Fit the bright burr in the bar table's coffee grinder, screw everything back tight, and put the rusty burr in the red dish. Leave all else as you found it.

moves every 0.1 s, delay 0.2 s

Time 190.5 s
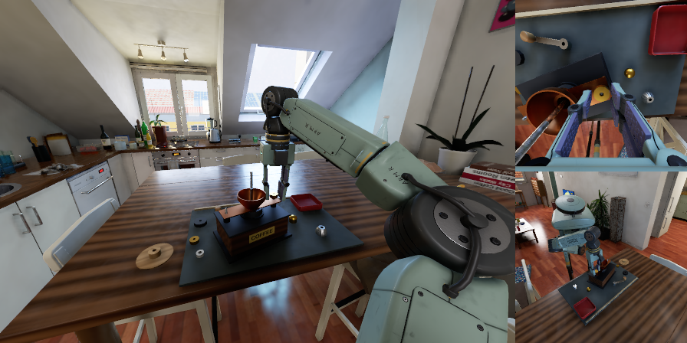C518 R512554364498600503599502516029e556535295 E513519

R502500501501454498500e501508506
R502500501501448498500e500503503
R501500502501446498500e499500501
R501500502501447498500e499499501
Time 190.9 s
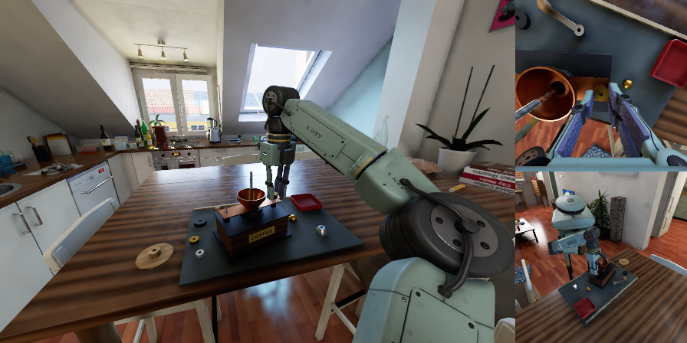C518 R512554365498600503578500563023e557538297 E513519

R500500502502448498500e499499500
R500499502502448498500e499498500
R500498502501448498500e497498501
R499497502501460499500e497497500
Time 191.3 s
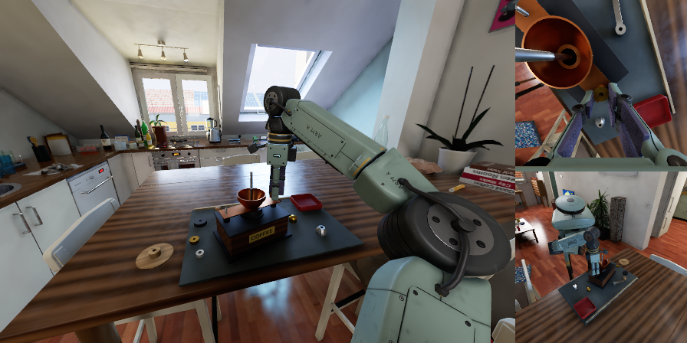C518 R513554366498600503511497599023e557538298 E513519

R499496501501473499500
R499497500500487499500e497497500
R500499500500495500500
hold
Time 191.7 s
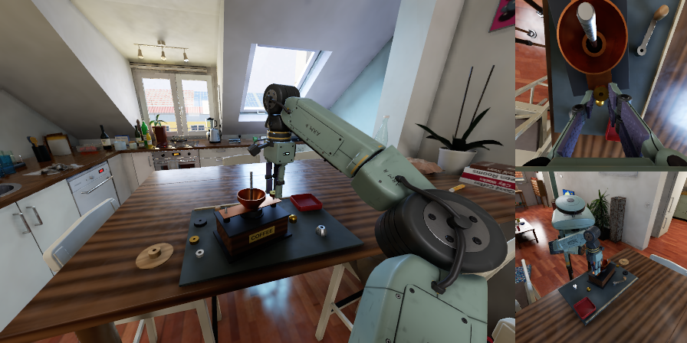C518 R513553366498600504460496591023e556537298 E513519

hold
R500498500501500500500
R500496499502500500500
R500493499504500501500
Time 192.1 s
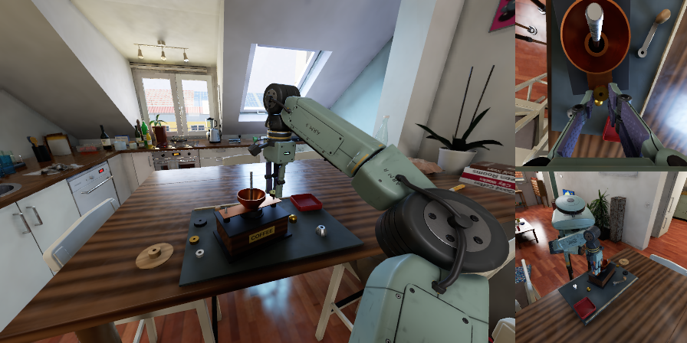C518 R513553366498600504458496591023e555537298 E513519

R501491499505501501500
R505490502505501501500
R510490505505502502500
R510488508506511504500
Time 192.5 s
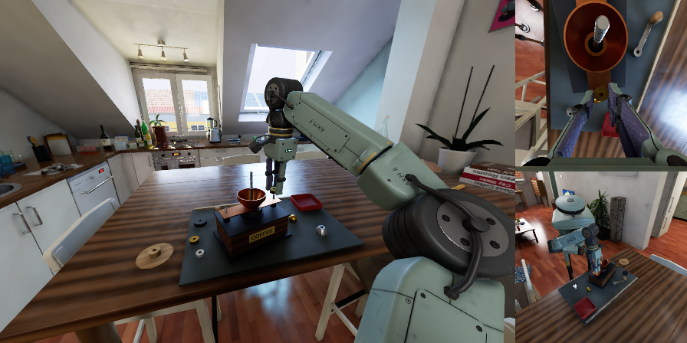C518 R513550366497599510459490591023e557536296 E513519

R508488511506522505500
R507495516501534506500e494498504
R507505522496543506500e488502515
R508514526493549506500e485503518
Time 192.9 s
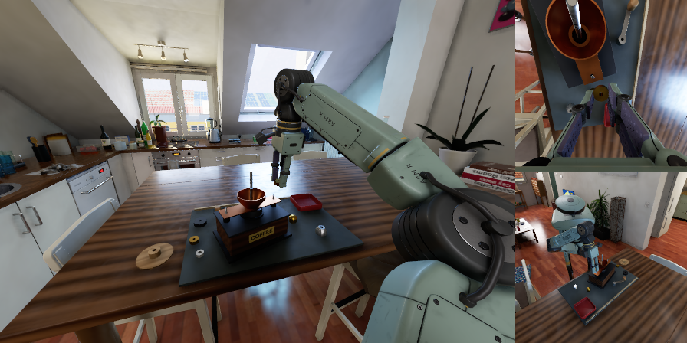C518 R517545370495598518481481596023e558534293 E513519

R508519525493549505500e485503517
R507524521492543502500
R505529518490534499500
R503529512491521498500
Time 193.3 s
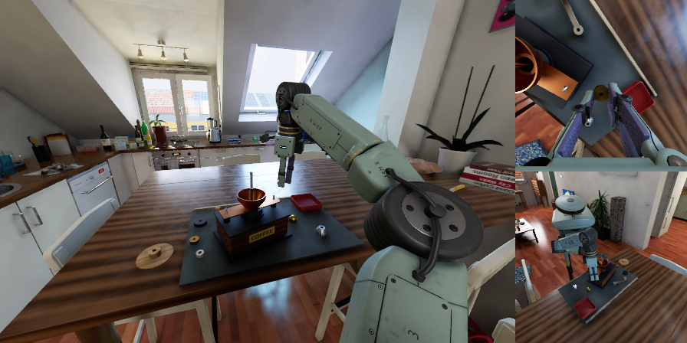C518 R521551380497599511549492587023e552535300 E513519

R501527505495508498500
R501534500498502499500
R500541499
R500537500
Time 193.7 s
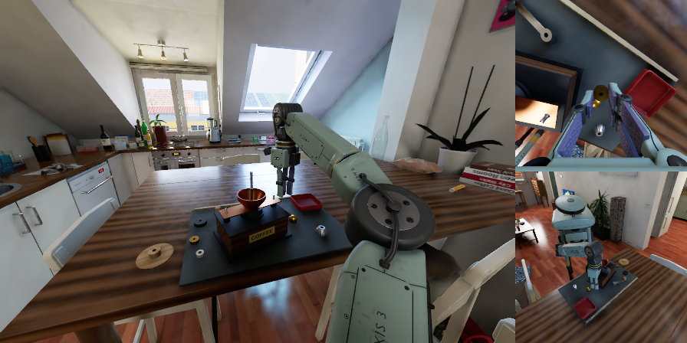C518 R522564385501600500570499571023e547539307 E513519

R500528500
R500517500
R500510500
R500505500
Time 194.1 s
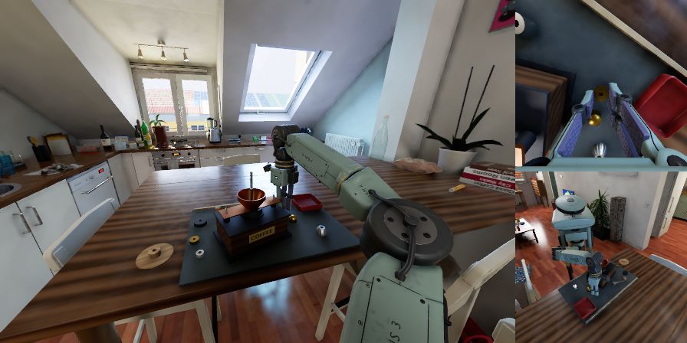C518 R522578384501600500570500571023e554545306 E513519

R500502500500500500516
hold
R500502500499500500500
hold
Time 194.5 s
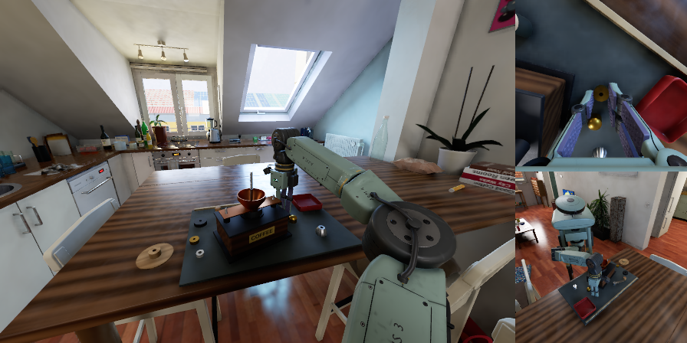C518 R522580385500600500570500571025e555547306 E513519

hold
hold
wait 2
R501493500
R501485500
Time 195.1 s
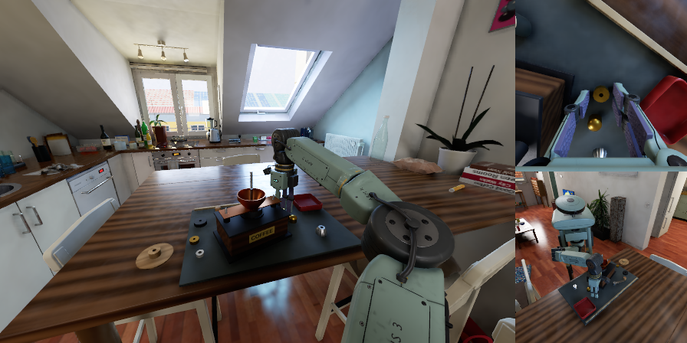C518 R521580385500600500570500571039e555547306 E513519

R500472500
R499462500500500500540
R499457500500500500540
R498459500501500500540
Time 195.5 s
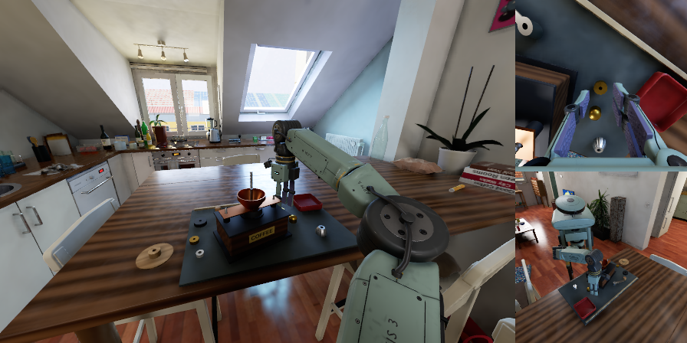C518 R522572385500600500570500571039e553544306 E513519

R494466499505501503540
R486471497510502506540
R475473494513505508533
R464474491513507510500e514497486
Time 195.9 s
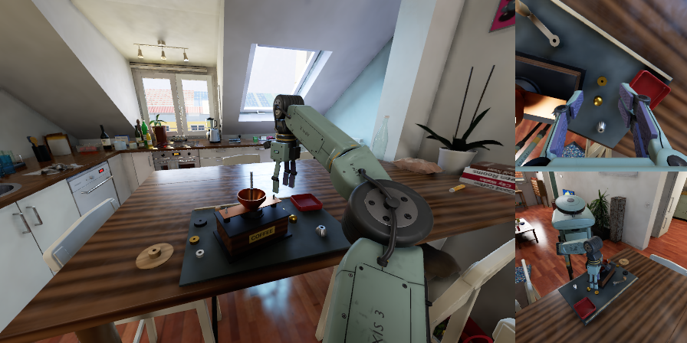C518 R520555384497600505571499571064e546537306 E513519

R460477483512508511500e519507490
R463480474512509512500e526513489
R470484463513509511500e532516483
R478490457512509510500e534513476
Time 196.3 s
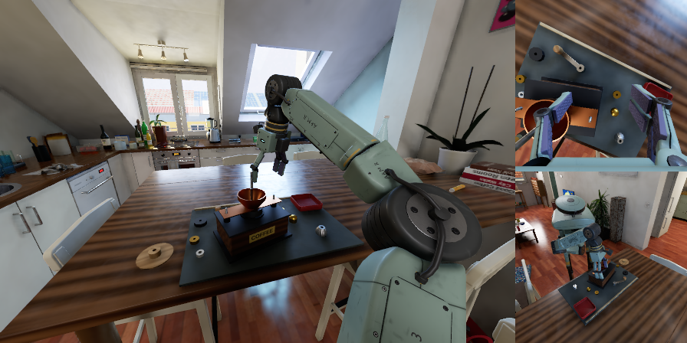C518 R505545378485596524578497562092e552536300 E513519

R486497457508507508500
R493504463502505505500
R497509475498503502500
R499510488496502500500
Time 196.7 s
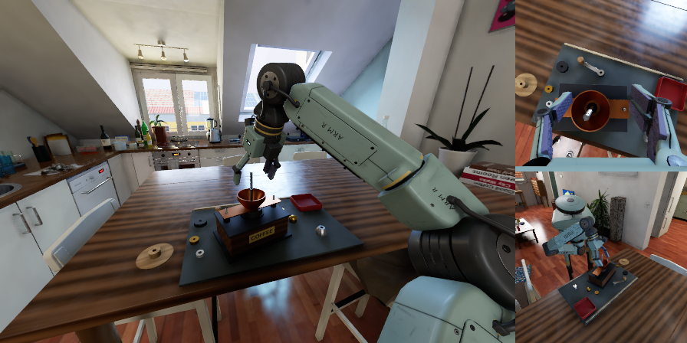C518 R496541361477588541585498552092e565541291 E513519

R499507496496501499500
hold
hold
hold
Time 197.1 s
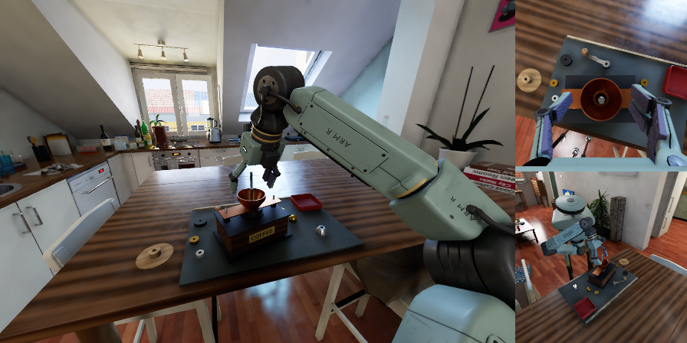C518 R495544356478590539587500549092e568541288 E513519

hold
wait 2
R501506501500499500500
R500511501
R500515501
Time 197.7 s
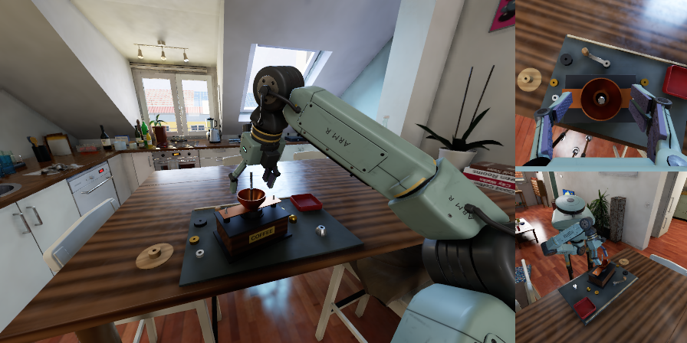C518 R495544356478590538587500550092e567541288 E513519

R500515500
R500513499
R500509500
R500504500
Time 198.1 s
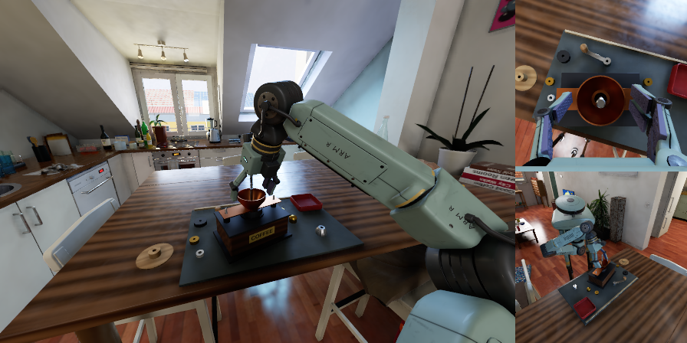C518 R496551357478590538586500550092e569544288 E513519

R500501500
hold
R500500500500500500475
hold
hold
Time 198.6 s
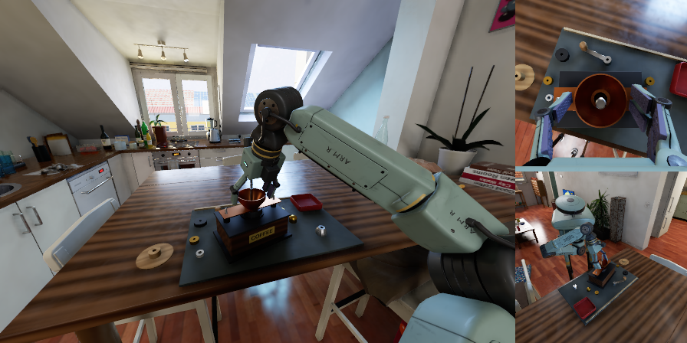C518 R496552356478590538586500550092e570546288 E513519

hold
hold
hold
hold
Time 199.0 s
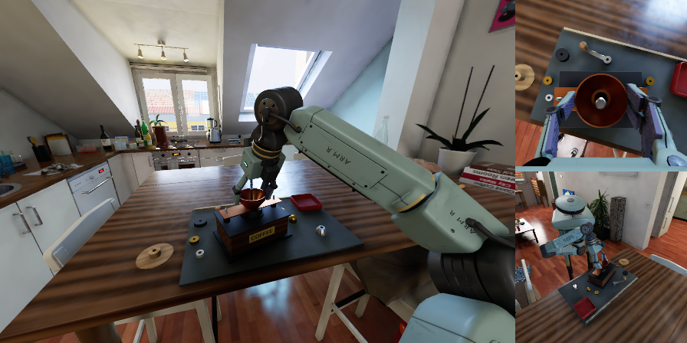C518 R496552356478590538586500550078e570546288 E513519

hold
hold
hold
hold
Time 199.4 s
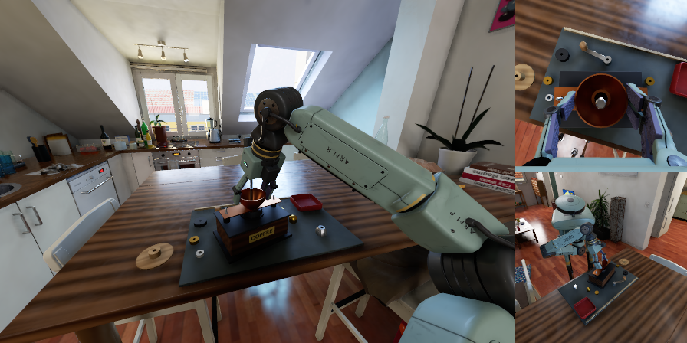C518 R496552356478590538586500550078e570546288 E513519

hold
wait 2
R500493500
R500484500
R500472500
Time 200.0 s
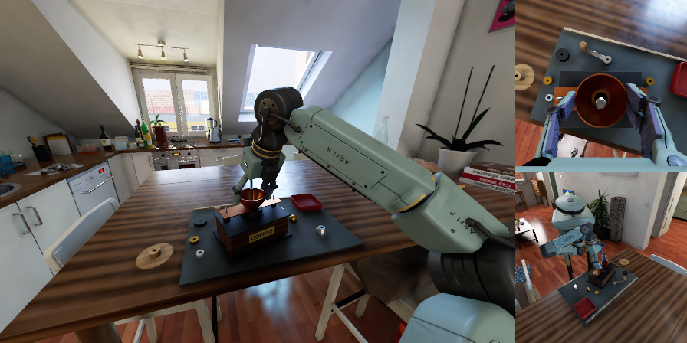C518 R496552356478590538586500550078e570546288 E513519

R500462499
R500456500
R500455500
R499461500e481483504
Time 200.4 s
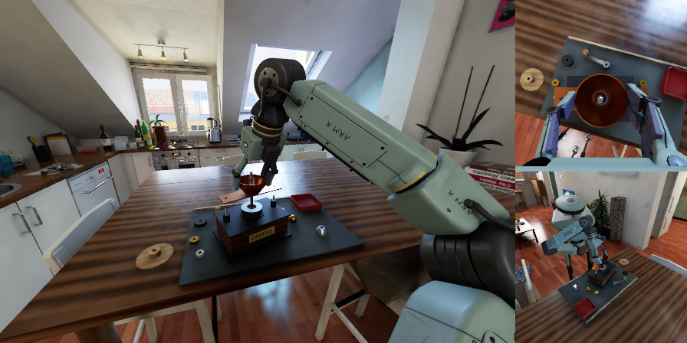C518 R496539356478590538586500550078e566540288 E513519

R498470500e484492509
R494477500502500501500e487498513
R486479500503498503500e486500515
R472482501503497503500e479500521
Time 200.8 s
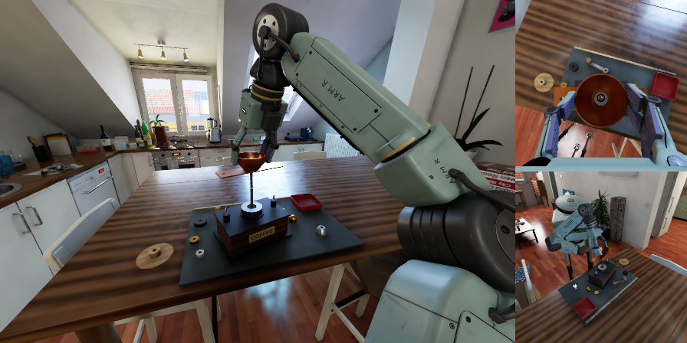C518 R495524357478590538586500550078e558532290 E513519

R458486502502496502500e470499527
R448492503501495501500e464499529
R446497503501494500500e463500527
R447500503501494500500e462501524
